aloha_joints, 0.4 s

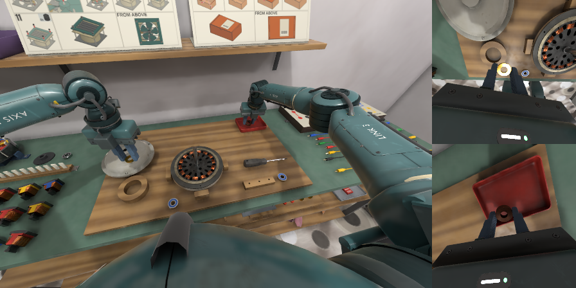R joints 86 26 -108 37 -82 61 -159, 684 -323 67, 27 -4 -96, -15 -99 0, 34. L joints 92 44 -87 106 -87 94 -130, 447 179 182, 0 0 -100, -21 -98 0, 28. Torso joints 385. Base. Camera 109 -18 517, 70 -16 -70, -22 -98 0
[1.610, 0.775, -1.526, 1.844, -1.527, 1.635, -2.277, 0.26, 1.505, 0.446, -1.877, 0.639, -1.435, 1.067, -2.781, 0.31, 0.385, 0.000, 0.000, 0.000]

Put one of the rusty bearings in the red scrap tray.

[1.610, 0.775, -1.526, 1.844, -1.527, 1.635, -2.277, 0.18, 1.478, 0.427, -1.871, 0.607, -1.432, 1.049, -2.805, 0.21, 0.386, 0.000, 0.000, 0.000]
